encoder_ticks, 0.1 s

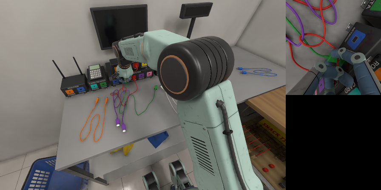R joints -10 22 76 -7 50 15, 636 94 42, 33 0 -95, 95 -2 33, 23, tips 0 29 102, 13 -6 143, -15 -6 143. Torso joints 48. Base. Head -21 47. Camera 88 182 491, 64 -24 -73, -35 -94 0
1929,2296,2916,1963,2616,2217,23,0,29,102,13,-6,143,-15,-6,143,48,0,0,2048,1813,2582

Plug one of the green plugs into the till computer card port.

1928,2300,2915,1958,2604,2221,8,0,29,102,-10,-3,131,10,-3,132,48,0,0,2048,1814,2583
